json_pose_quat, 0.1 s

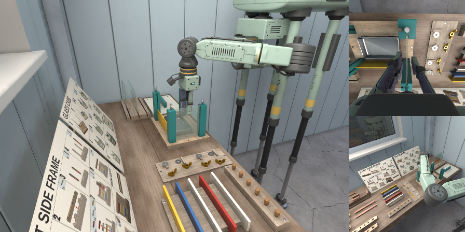R 598 146 885, 0 0 -100, 0 100 0, 22. Base. Camera 921 868 1252, -31 -84 -45, -94 35 -1
{"arm": {"position": [0.598, 0.146, 0.885], "rotation": [0.000, 0.002, -1.000, -0.002], "gripper": 0.022}, "base": [0.000, 0.000, 0.000]}

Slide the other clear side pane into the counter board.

{"arm": {"position": [0.598, 0.146, 0.890]}}
